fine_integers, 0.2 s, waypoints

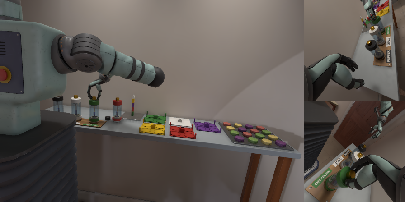R 383 -111 1006, 0 -1 -100, 2 100 -1, 27, tips 13 19 104, 20 59 105, 6 59 105. L 369 261 1047, 0 0 -100, -77 64 0, 33, tips 13 -17 104, 20 -62 105, 6 -62 105. Base. Camera -517 -514 1244, 97 8 -24, 11 -99 8
38330,-11116,100619,-270,-31397,103,2714,1277,1940,10443,2006,5903,10521,570,5927,10518,36909,26106,104657,13321,-28410,-32,3252,1310,-1672,10450,2005,-6178,10545,583,-6191,10504,0,0,0

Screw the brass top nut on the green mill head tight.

38357,-10989,100678,6935,-30627,107,2701,1292,1950,10444,2006,5899,10518,567,5985,10517,36910,26123,104648,13322,-28409,-31,3230,1323,-1617,10450,2025,-6189,10546,580,-6253,10540,-3,-4,0
